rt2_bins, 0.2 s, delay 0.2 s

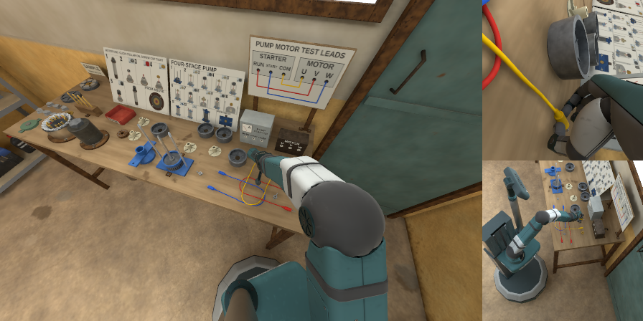R 207 638 0, 50 22 -84, -41 91 0, 4, tips 17 33 107, 18 60 108, 6 43 74. Base. Head 70 56. Camera -36 240 667, 19 52 -83, 94 -34 0

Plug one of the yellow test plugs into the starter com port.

0 127 128 132 128 128 128 255 129 131 126 129 125 126 128 128 127 128 128 128 128 128
